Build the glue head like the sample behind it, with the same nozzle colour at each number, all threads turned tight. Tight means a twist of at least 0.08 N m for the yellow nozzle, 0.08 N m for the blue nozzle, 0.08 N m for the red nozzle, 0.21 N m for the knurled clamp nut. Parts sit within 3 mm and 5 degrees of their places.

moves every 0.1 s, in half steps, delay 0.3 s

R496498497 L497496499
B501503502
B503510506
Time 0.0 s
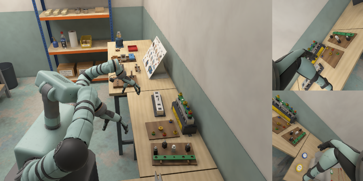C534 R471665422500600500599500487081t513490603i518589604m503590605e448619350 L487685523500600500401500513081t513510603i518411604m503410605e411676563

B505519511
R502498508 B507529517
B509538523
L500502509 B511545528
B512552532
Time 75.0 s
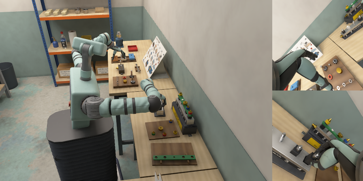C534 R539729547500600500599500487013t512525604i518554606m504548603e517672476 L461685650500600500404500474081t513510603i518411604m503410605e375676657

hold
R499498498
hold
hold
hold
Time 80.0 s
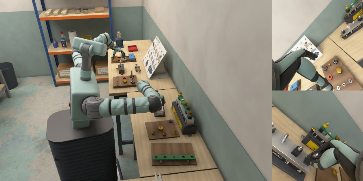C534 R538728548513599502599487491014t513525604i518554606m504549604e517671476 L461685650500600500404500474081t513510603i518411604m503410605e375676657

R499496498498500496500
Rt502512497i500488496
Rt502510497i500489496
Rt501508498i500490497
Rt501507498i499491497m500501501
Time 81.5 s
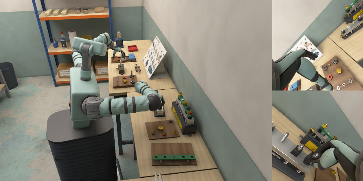C534 R537728548519598499598481491015t513524605i519554606m504550604e517671478 L461685650500600500404500474081t513510603i518411604m503410605e376676657

R499508498m500501500
R497512499i499489496
R499496498t503511497
hold
hold
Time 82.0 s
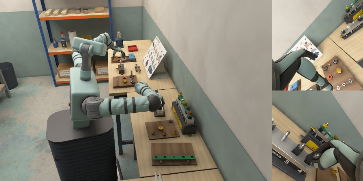C534 R537730547519598499598481491014t512524605i519553606m504549604e517672478 L461684650500600500404500474081t513510603i518411604m503410605e376676657

hold
hold
hold
Rt502507498i499494498
R499494498500498500500t500501500i500499500
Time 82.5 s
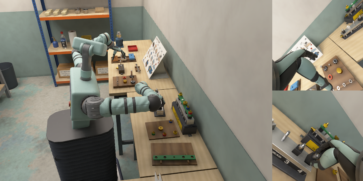C534 R537730548519598499598481491015t512524605i518553605m504550604e517672478 L462685650500600500404500474081t513510603i518411604m503410605e376676657

Rt500499500i500501500m500501500
R497490495t500498500i500501500m500502500
R499480483501498506500t500498500i500502500m500503500
R504470465500494513500t500498500i500502500m500503500
R507476435499478518500t500494500i500507500m500508501
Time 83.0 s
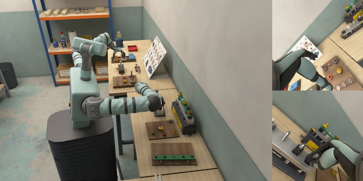C534 R537730548519598499598481492017t512523605i518555606m504550604e517672478 L461685650500600500404500474081t513510603i518411604m503410605e376676657

R510484407499460518500t500492500i500509500m500511501
R510492394499452516500m500510501
R511500391498450514500
R509502392497448508500
R508502395497448504500
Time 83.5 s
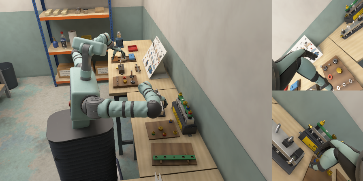C534 R538725534507600501599493508030t512517605i518561606m503559605e515670457 L461685650500600500404500474081t513510603i518411604m503410605e376676657

R507504393499450503500
R507506393500450500500
R509504392500448500500
R510504394500448500500
R510504394500450500500
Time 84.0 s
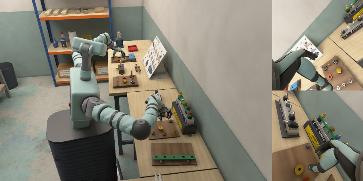C534 R541726505499600500584501553039t512513605i518565606m503565605e497669423 L461685650500600500404500474081t513510603i518411604m503410605e375676657

R510504394499450498500
R510502394499448498500
R508504395500448500500
R507504397500448500500
R506506400500448500500
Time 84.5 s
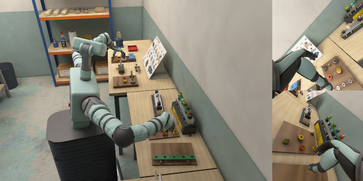C534 R544728475500600500551500586039t512513605i518565606m503565605e480664410 L461685650500600500404500474081t513510603i518411604m503410605e376676657

R503512417500458500500
R503516439498472501500
R501518469498484501500
R498518492
R497512499
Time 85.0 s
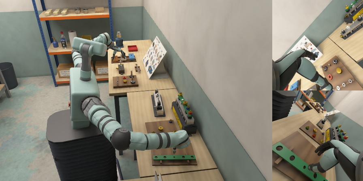C534 R546730448500600501508499600039t512513605i518565606m503565605e479667409 L462684650500600500404500474081t513510603i518411604m503410605e376676657

R496506502
hold
hold
hold
hold
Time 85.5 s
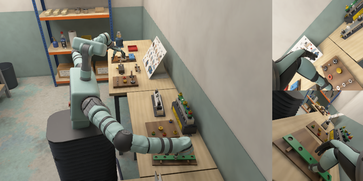C534 R547734444500600500501500600039t512513605i518565606m503565605e481670409 L461684650500600500404500474081t513510603i518411604m503410605e376676657

hold
R499496503
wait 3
R502512504
R508526507
R507530506
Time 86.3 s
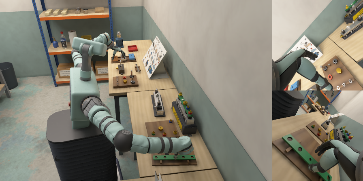C534 R547734444500600500501500600039t512513605i518565606m503565605e481670410 L461684650500600500404500474081t513510603i518411604m503410605e376676657

R501528502
R497516499
R498506501
R498500501
hold
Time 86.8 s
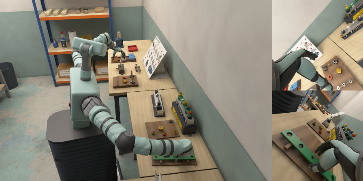C534 R548741445500600500501500600039t512513605i518565606m503565605e483674411 L462685650500600500404500474081t513510603i518411604m503410605e376676657

hold
Rt500507499i499493499m500495500
Rm500489500
Rt500506500
Rt500504500i500496500m500495500
Rt500499500i500496500m500502499
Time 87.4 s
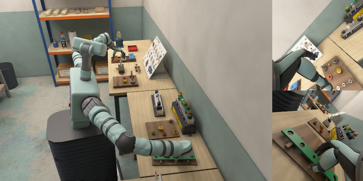C534 R548742445500600500501500600033t512516604i518562605m504562605e484675411 L461684650500600500404500474081t513510603i518411604m503410605e376676657

hold
Rt501505499i500499499m500497499
Rt502516497i500493498m500493499
Rt503526493i500487496m500490498
Rt503527491i499484495m500490497
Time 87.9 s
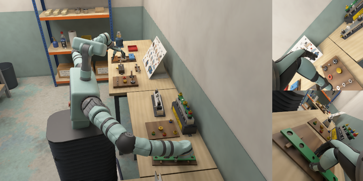C534 R548742445500600500501500600027t512518604i518556605m503558605e483675411 L461684650500600500404500474081t513510603i518411604m503410605e376676657

R495488509500502500500i499484495m501489496
R493474523500506500500i499483495m501488496
R487466548500514500500
R478462576500526500500i500489496
R472466597500534500500t500513495i500501500m500488495
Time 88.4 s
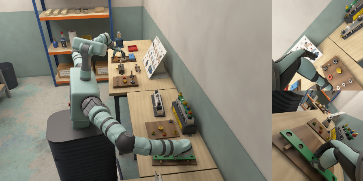C534 R548741447500600500502500600015t513525604i517552604m504554605e483674411 L461684650500600500404500474081t513510603i518411604m503410605e376676657

R471468604502538499500t500507498i500506502m500489496
R471474604502538499500t499502499i500508503m500491496
R472478606500538500500t499499500i501508503m500492497
R473476608500538500500t499498500i501506502m500494497
R472476606503536501500t499500501i500502501m500497499
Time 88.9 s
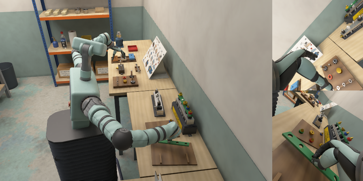C534 R542733470500600499530501595008t514530603i517544602m503558607e479667409 L461684650500600500404500474081t513510603i518411604m503410605e376676657

R475478607503536501500t499496502i500503501m500502501
R479480602502538499500
R489484562502524499500
R496492520502508499500
Rt500499500
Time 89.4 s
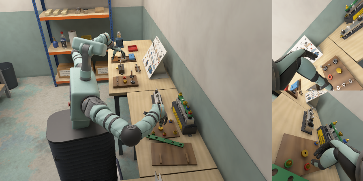C534 R535728499499600499561501579012t513527604i517552605m503552605e488668415 L461685650500600500404500474081t513510603i518411604m503410605e376676657

hold
R499498498
hold
hold
R497496499
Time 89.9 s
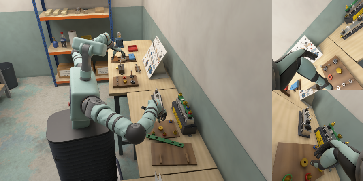C534 R534726505500600500566500575015t513525604i518553605m503553605e493670419 L461684650500600500404500474081t513510603i518411604m503410605e376676657

hold
Rt500496500i500504500m500504500
R498496501499498498500t500491500i500509500m500509500
R498494505497498495500
R494492511496496491500
R492490517496492486500
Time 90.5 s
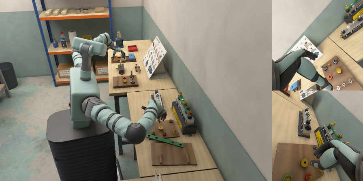C534 R534726505500600500566500575017t512525604i518554605m503554605e493670419 L461685650500600500404500474081t513510603i518411604m503410605e376676657

R492486521493488481500
R490484527492488477500
R488484532491486476500
R488484532492484473500
R487484535492484473500
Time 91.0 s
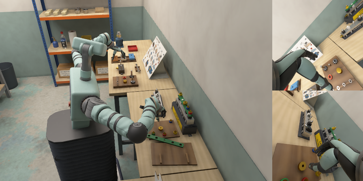C534 R534724509511599495561497579033t512517604i518562605m503562605e496670421 L461685650500600500404500474081t513510603i518411604m503410605e376676657

R488484536489484472500
R488488536489484472500
R487492535492484473500
R487494535492484473500
R488498536489484472500
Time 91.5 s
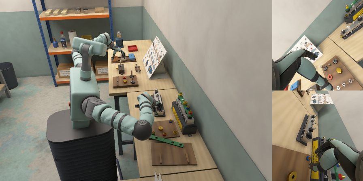C534 R532720518536593490548491587033t512516604i518562605m503562605e502673428 L461685650500600500404500474081t513510603i518411604m503410605e376676657

R488502536489484472500
R488504536491484471500
R489506534491484471500
R489510534492484473500
R489514534492484473500e513526538
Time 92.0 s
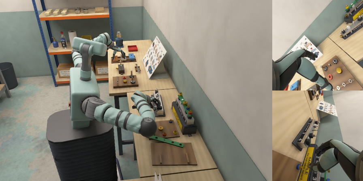C534 R530720529561579489531489595033t512516604i518562605m503562605e508679439 L461685650500600500404500474081t513510603i518411604m503410605e376676657

R488516532489484472500
R490518531489484472500
R489518529492484473500
R490516527493486475500
R491514524492488477500
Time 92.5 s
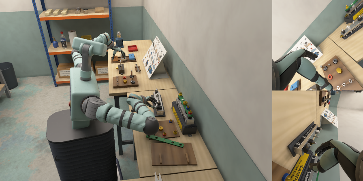C534 R528723539581559493513493599033t512516604i518562605m503562605e512686449 L461685650500600500404500474081t513510603i518411604m503410605e376677657

R493512519493490481500
R495508513496492486500
R497504508497494493500
R497502504498496496500
hold
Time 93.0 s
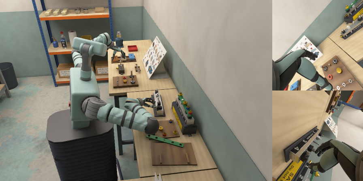C534 R527727547592538500500499600033t512516604i518562605m503562605e513693457 L461685650500600500404500474081t513510603i518411604m503410605e376676657

hold
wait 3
R500496496
R499496494
hold
hold
